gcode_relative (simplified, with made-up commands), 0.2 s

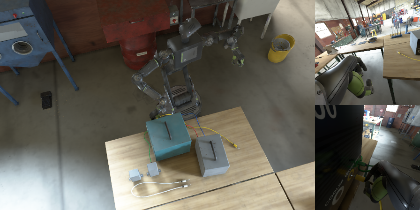R 447 -511 49, 46 -9 -88, -16 -99 2, 0, tips 15 36 107, 19 53 110, 7 45 62, -11 43 55, -23 42 51. L 399 300 337, 34 -24 -91, -91 -32 -26, 15, tips 17 -26 107, 17 -68 108, 6 -43 75, -10 -40 67, -21 -39 59. Base. Camera 1392 -797 2040, -48 17 -86, 42 91 -6

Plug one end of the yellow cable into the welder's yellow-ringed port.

T1 G91 G1 X1.3 Y0.3 Z-0.1 A-0.1 B-0.8 C0.4 S0.4
T2 G91 G1 X-0.5 Y-0.1 Z0.2 A0.0 B0.0 C0.0 S15.0
